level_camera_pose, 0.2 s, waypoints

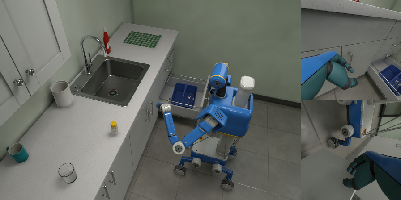R 623 1876 1797, -62 60 50, -43 27 -86, 23, tips 15 28 124, 22 65 125, 4 66 125. L 114 1505 1426, 44 70 56, 87 -20 -44, 11, tips 15 -28 125, 15 -65 126, 6 -43 74. Base. Camera 2330, 0 71 71, 100 1 0
R656969699438560550457527414023t500500500i500500500m500500500 L529876606544570556587480456011t500500500i500500500m500500500 B500500500

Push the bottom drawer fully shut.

R649969701438560550456527414023 L528876606544570556587480456011t500501500
